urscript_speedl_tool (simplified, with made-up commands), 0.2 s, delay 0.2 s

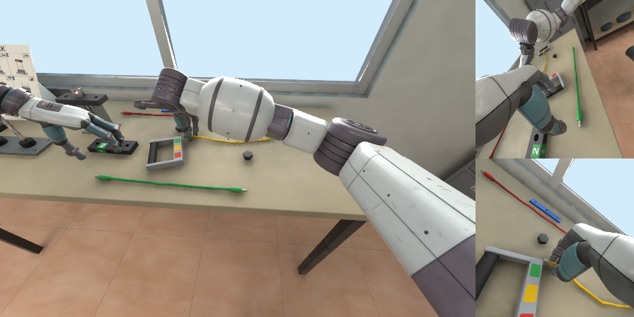R -184 412 547, 0 100 1, 1 -1 100, 8, tips 21 42 153, 29 71 154, 5 70 154. L -413 347 384, 12 99 4, -96 13 -25, 84, tips 21 -6 153, 30 -110 154, 6 -110 154. Base. Camera 439, 0 71 71, 100 0 0

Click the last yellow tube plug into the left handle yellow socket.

right: speedl(in_tool([0.000, -0.058, -0.089, -0.01, 0.01, -0.33]), a=5)
right: rq_move(255)
right: set_thumb([0.000, 0.000, 0.000])
right: set_index([0.000, 0.000, 0.000])
right: set_middle([0.000, 0.000, 0.000])
left: speedl(in_tool([-0.031, -0.125, 0.039, -0.01, 0.01, -0.04]), a=5)
left: rq_move(75)
left: set_thumb([0.000, 0.000, 0.000])
left: set_index([0.000, 0.000, 0.000])
left: set_middle([0.000, 0.000, 0.000])
set_base([0.000, 0.000, 0.00])
